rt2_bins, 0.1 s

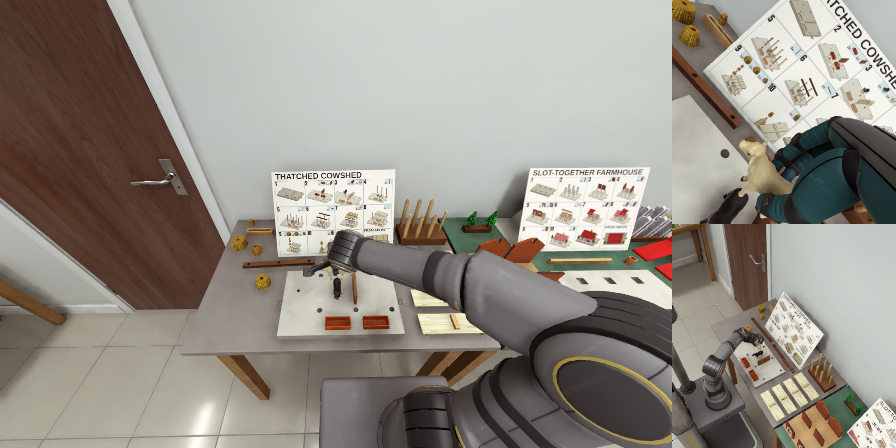R 401 152 155, 0 0 -100, 100 9 0, 17, tips 13 23 104, 20 52 105, 5 52 105. Base. Camera 22 156 662, 74 -2 -68, -2 -100 0

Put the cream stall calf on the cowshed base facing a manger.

0 128 128 128 128 128 128 250 128 128 128 128 128 128 128 128 128 129 110 128
